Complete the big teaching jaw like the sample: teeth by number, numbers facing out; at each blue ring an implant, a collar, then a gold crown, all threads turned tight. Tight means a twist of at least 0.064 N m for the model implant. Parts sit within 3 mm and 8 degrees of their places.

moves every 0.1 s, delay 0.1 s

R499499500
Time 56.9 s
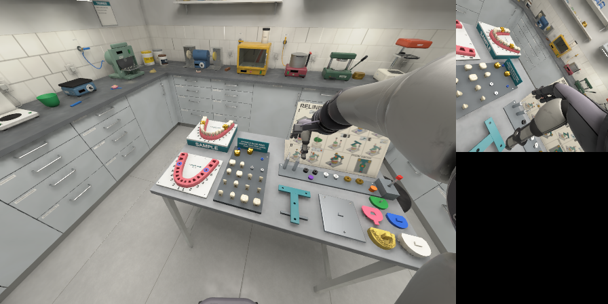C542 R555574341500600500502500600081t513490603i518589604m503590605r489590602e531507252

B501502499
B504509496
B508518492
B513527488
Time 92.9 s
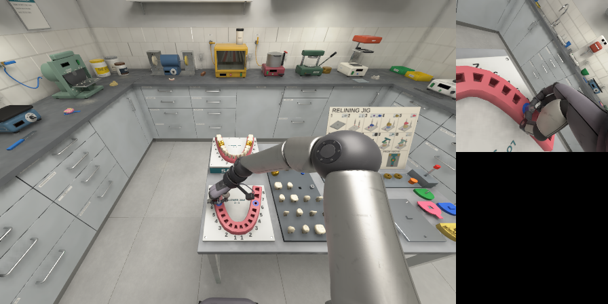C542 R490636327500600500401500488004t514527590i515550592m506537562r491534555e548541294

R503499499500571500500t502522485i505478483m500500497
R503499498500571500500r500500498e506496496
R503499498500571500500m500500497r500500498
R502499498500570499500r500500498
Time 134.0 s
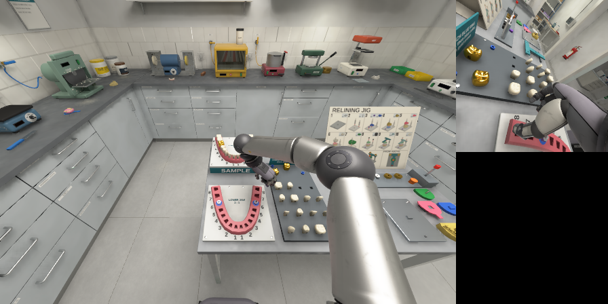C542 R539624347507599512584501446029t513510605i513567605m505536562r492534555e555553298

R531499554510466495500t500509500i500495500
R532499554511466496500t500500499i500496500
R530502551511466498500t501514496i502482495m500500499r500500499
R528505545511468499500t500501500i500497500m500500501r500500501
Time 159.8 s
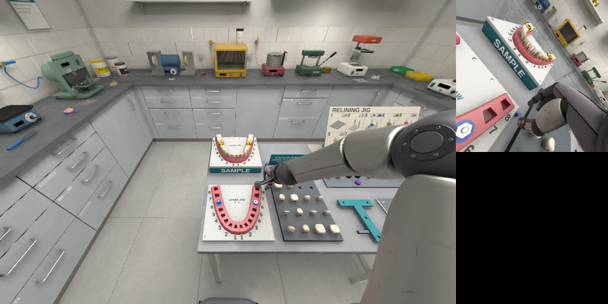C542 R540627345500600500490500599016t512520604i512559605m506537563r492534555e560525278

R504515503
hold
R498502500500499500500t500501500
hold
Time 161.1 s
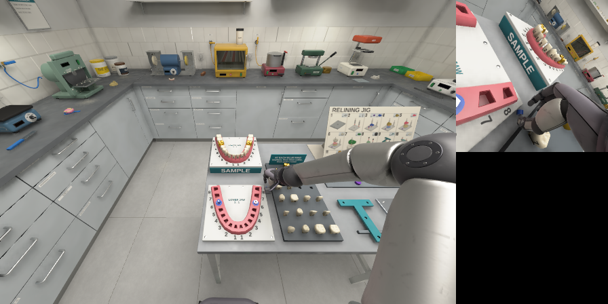C542 R543636348500600500475500597015t513520605i512560605m506537563r492534555e569535283

R499509499
hold
hold
hold
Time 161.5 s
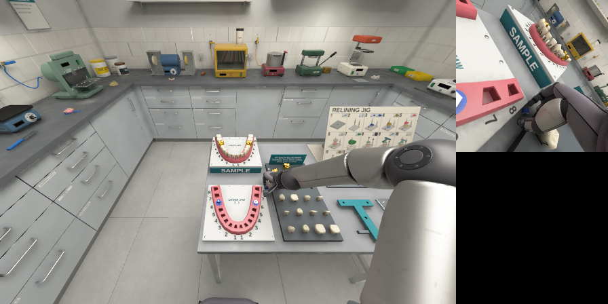C542 R543640348500600500476500597015t513520605i512559605m506537563r492534555e570538284

Ri500499500
hold
R499500499
R498501499
hold
Ri500498500
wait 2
Rt500505500i500495500
hold
Ri501494500
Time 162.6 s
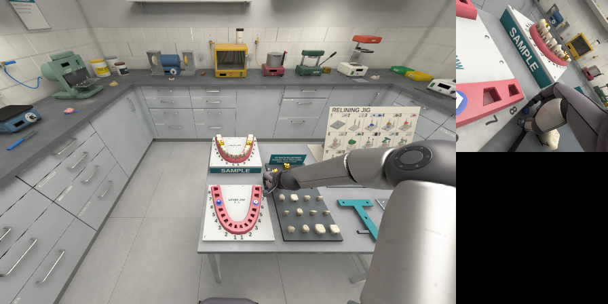C542 R542640348500600500476500597014t512521605i512559606m506537563r492534555e571539284

Rt500504500i501492500
Rt500504500i501492499
Rt500504500i501491499
Rt500504500i501491499
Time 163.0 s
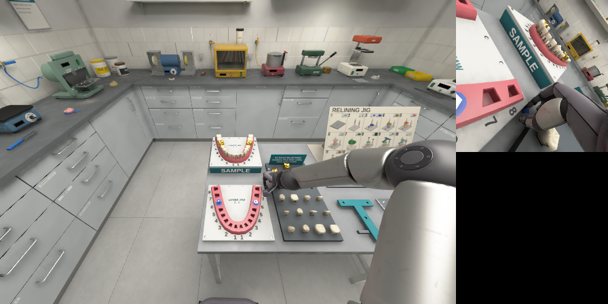C542 R542640348500600501476499597006t512526605i512554606m506537563r492534555e571539284

Rt500505500
Ri501492499
Rt500505500i501493499
Rt500503500i501495499
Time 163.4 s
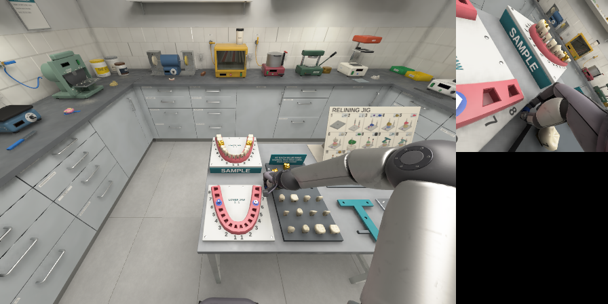C542 R542640348500600501476499597000t512531605i513549606m506537563r492534555e571539284

Rt500505498i501492497m500500499
Rt501506498i502491497m500500497r500500498
Rt501508497i502490497
Ri501492498m500500497r500500497
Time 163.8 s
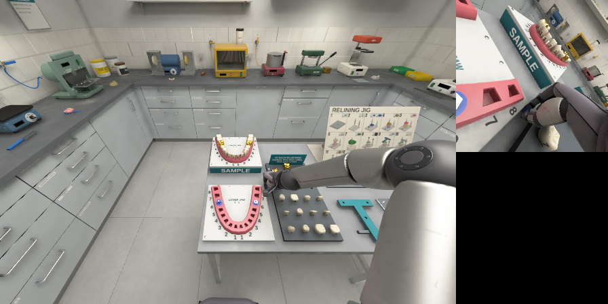C542 R542640348500600500476500597000t512532605i513547606m506537562r492534555e571539284

Rm500500497
hold
Rt501507498m500500497r500500498
hold
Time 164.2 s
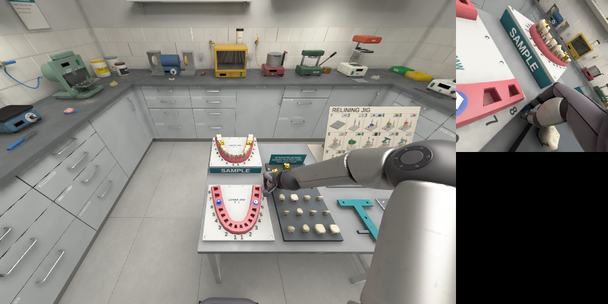C542 R542640348500600500476500597000t512532605i513546606m506537557r492534551e571539284

hold
R499500499
R500498499r500501499
R500495499
R499490499
R499484499
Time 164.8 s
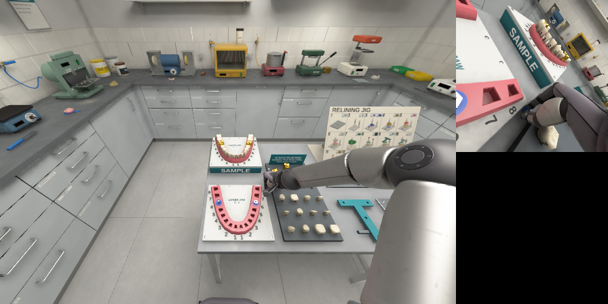C542 R542639348500600500476500597000t512532605i513546606m506537556r492535550e570538284

R498478499
R499475500
R499474500
R499479500
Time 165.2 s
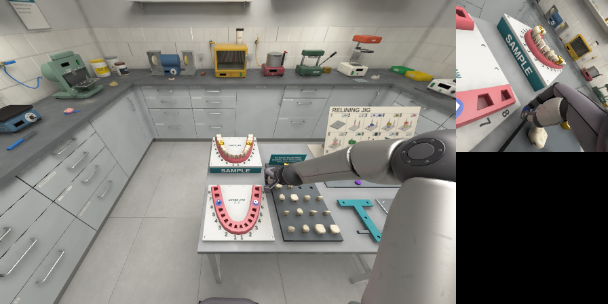C542 R542633348500600500476500597000t512532605i513546606m506537556r492535550e567533282

R499486499
hold
hold
hold
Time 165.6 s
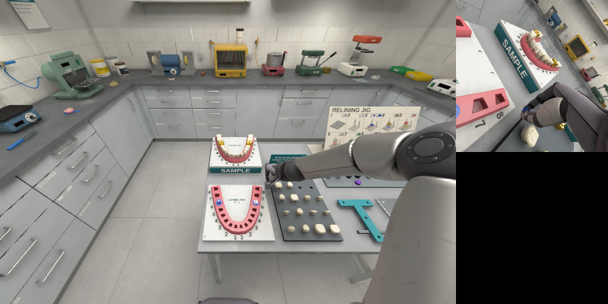C542 R542628348500600500476500597000t512532605i513546606m506537556r492535550e564528279

R499500500
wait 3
R488498493500505500500
R475496486500511500500e488492498
R460496478500516500500e479489498
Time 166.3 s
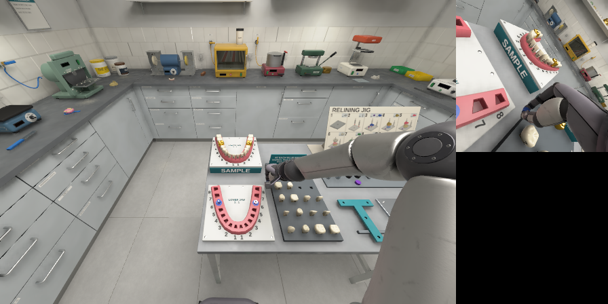C542 R542628348500600500477500597000t512532605i513546606m506537556r492535550e563528279

R451497472500520499500
R445498468500522500500
R444500467500523500500
R446505468500523500500
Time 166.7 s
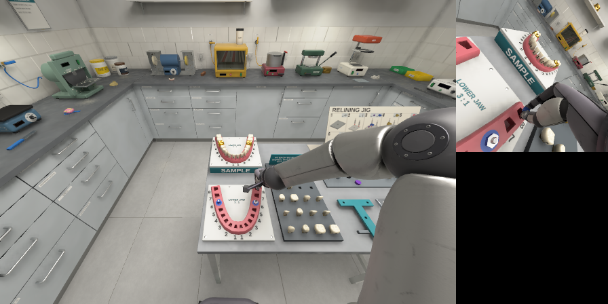C542 R527627340500600500498500600000t512532605i513546606m506537556r492535550e554524279

R452511472500522499500
R467518480499516500500t502508498
R482523489500510500500
R494522496
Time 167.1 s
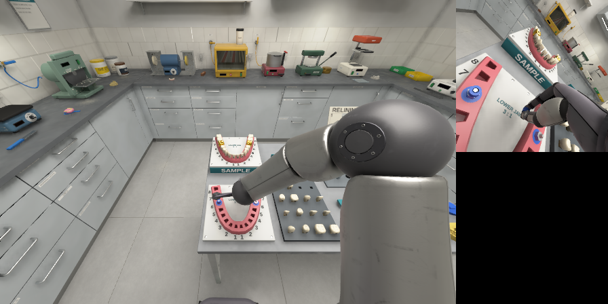C541 R512630331500600500522500598000t512532605i513546606m506537556r492535550e539524282

R499517498
R500510499
hold
hold
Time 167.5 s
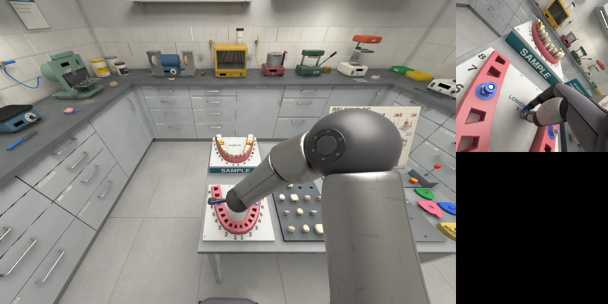C542 R510636330500600500526500596000t513532605i513546606m506537556r492535550e536528285

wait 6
R500499500t501504499i501496499
Rt500499500i500499500
Rt500498500i500501500
Rt500497500i500502500
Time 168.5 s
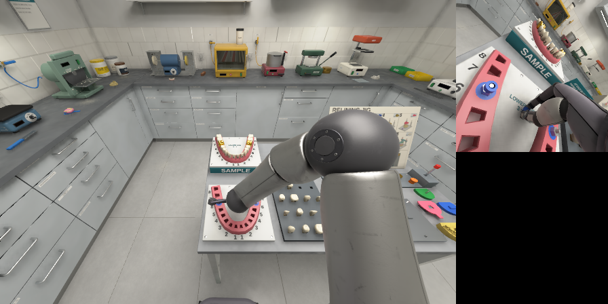C542 R510637330500600500526500597000t513531605i514547606m506537556r492535550e536528286

Rt500497500i499504500
Rt500494499i499511499m500500502r500500501
Rt500486499i499520498m500500504r500499504
Rt500490499i499514498m500500505
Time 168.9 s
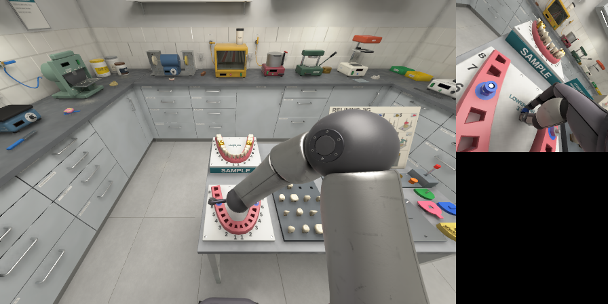C542 R510637330500600500526500597003t513527605i513549607m506537556r492535550e536528286

Rt500494500i500508499m500500502r500499504
Ri500500501m500500503
Rt500501500r500500502
Rt500501500i500499500
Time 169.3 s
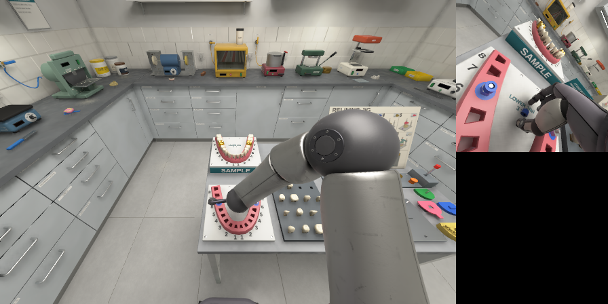C542 R510637330500600500526500597019t513517605i513562605m506537561r492534554e536528286

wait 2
R500495500500499500500
R500486499500496502500
R500482500501488506500
R501486499501476512500e557499494
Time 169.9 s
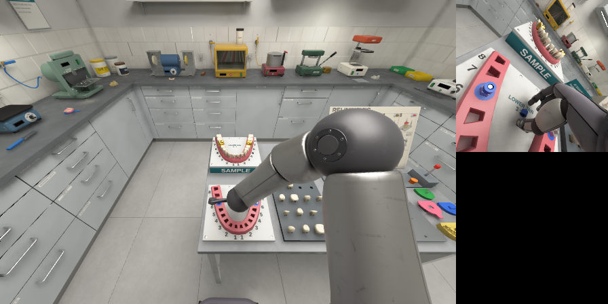C542 R510635330499600500525500597018t513518605i513561605m506537562r492534555e537527285

R502492500501465518500
R503496500499459521500
R503497501497457522500
R503498501495456521500
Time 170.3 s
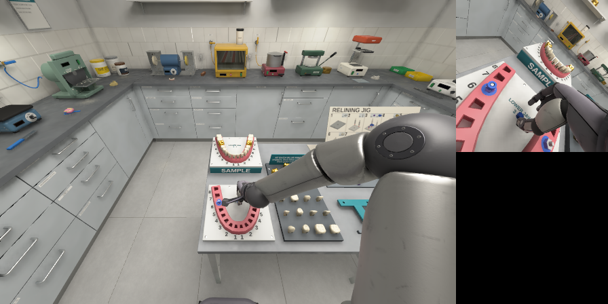C542 R510632330482598498492501600018t513518605i513561605m506537562r492534555e558529283

R502498501492456520500
R503498502489456519500
R502498502487456518500
R501498503484456516500
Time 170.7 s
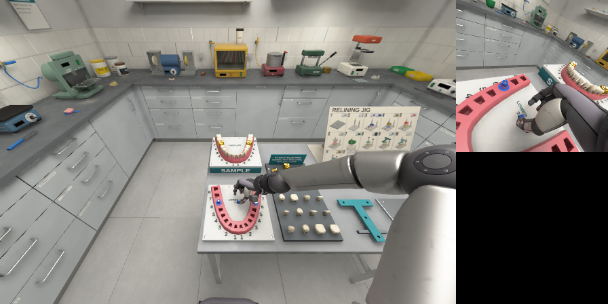C541 R510631331466591477445501583018t513518605i513561605m506537562r492534555e575541283

R499499502482456514500
R497499502480455512500
R496498502483463509500
R497498500489477505500
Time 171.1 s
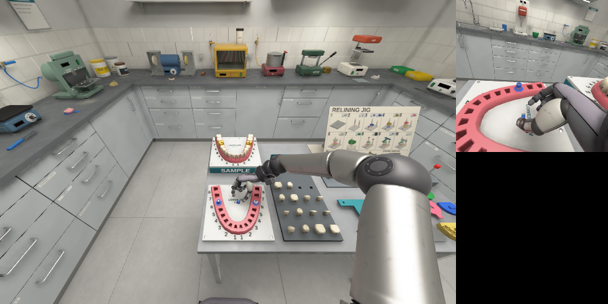C542 R510630331472578444411501546018t513518605i513561605m506537562r492534555e569554293

hold
R500498498
hold
hold
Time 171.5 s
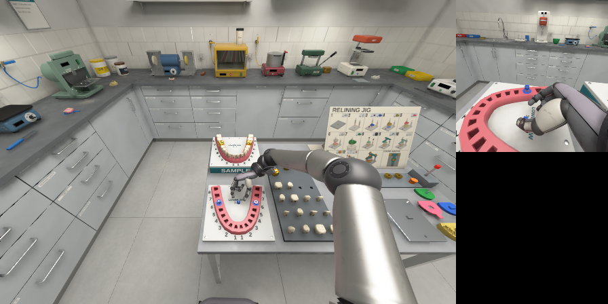C542 R510630330481571432404500527018t513518605i513561605m506537562r492534555e562561297

hold
hold
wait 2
R498507499500498500500
R498515499500496500500
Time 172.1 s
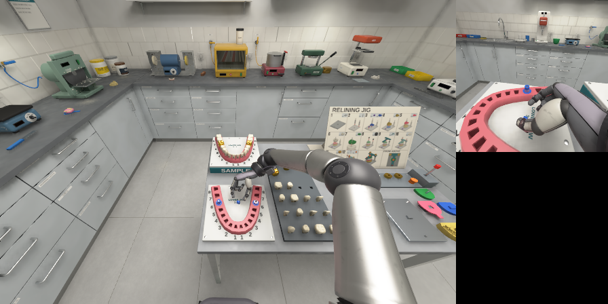C542 R510630331481571432404500527018t513518605i513561605m506537562r492534555e562561298

R498520498
R499520499
R499514499
hold
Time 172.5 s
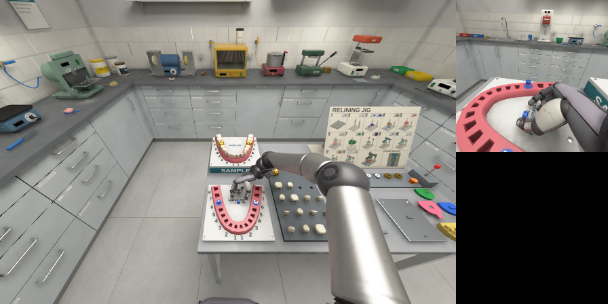C542 R510635330483571431403500524018t513518605i513561605m506537562r492534555e560565299

hold
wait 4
Rt499505500i500496500
R499500498
Rt499505500i500496500
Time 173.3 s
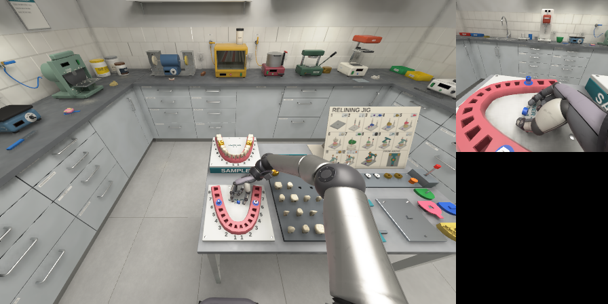C542 R510637330484571431403500523018t513518605i513560605m506537562r492534555e560567299

Rt499505500i500495500
Rt499505500
Rt499505500i500495500
Rt499506499i500495500
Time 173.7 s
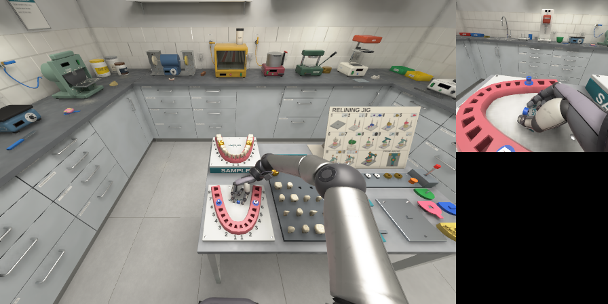C542 R510637330483571431403500524010t514524605i513555605m506537562r492534555e560566299

Rt499506499i500495500
Rt499506500i501495500
Rt499500500i500498500
Rt500503498i501495498m500500499r500500499
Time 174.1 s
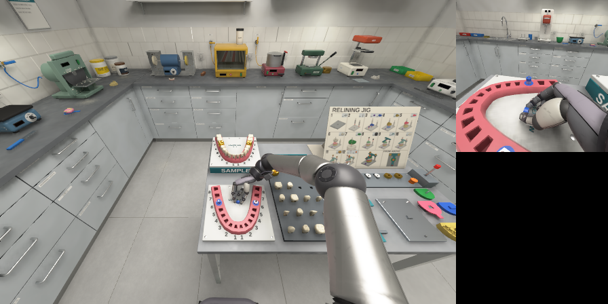C542 R510637330483571431403500524003t513529605i513552606m506537562r492534555e560566299

Rt500503498m500500497r500500498
Rt500506498i501493498
Rm500500497r500500498
hold
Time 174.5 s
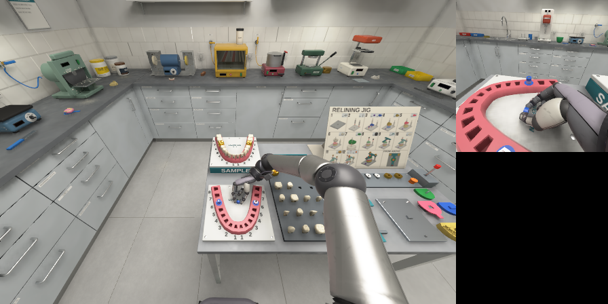C542 R510637330483571431403500524003t514528604i513550605m506537560r492534554e560566299

Rm500500498r500500498
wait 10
R499498499
R499494499501499500500
R500488498506498499500
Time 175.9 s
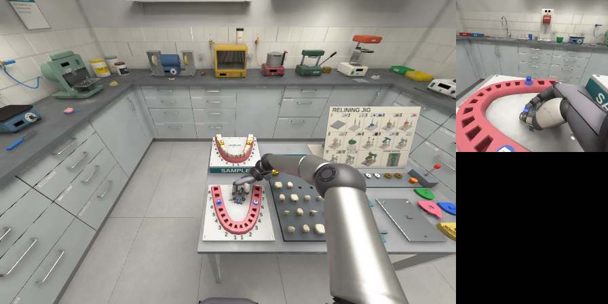C542 R510637330483571431403500524002t513529604i513550606m506537558r492534551e560566299

R501484498512496498500
R502484496519494496500
R504486495525492495500
R504489494530491495500
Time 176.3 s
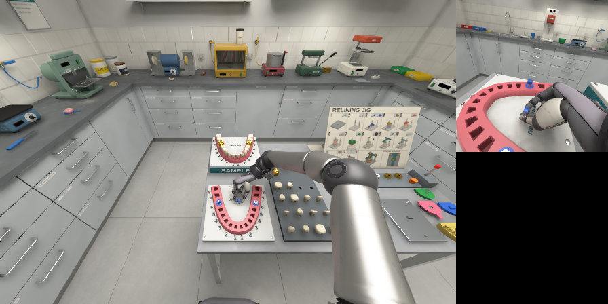C542 R511634330487578439402500520002t513529604i513550606m506537558r492534551e562560297

R505491493532491496500e515462480
R505492493532490497500e516466478
R506493493532490497500
R506494493532490498500
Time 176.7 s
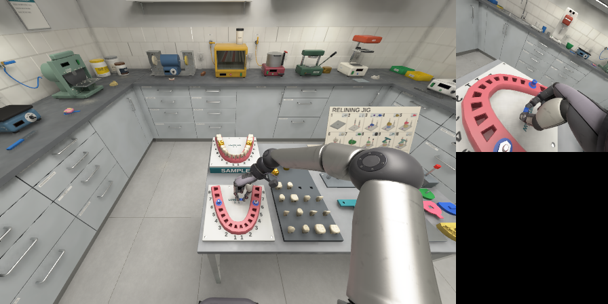C542 R513631329496595469400499510002t513529604i513550606m506537558r492534551e567548291

R506494493532491499500
R506494493532491500500
R506495493532491501500
R506496493533490502500
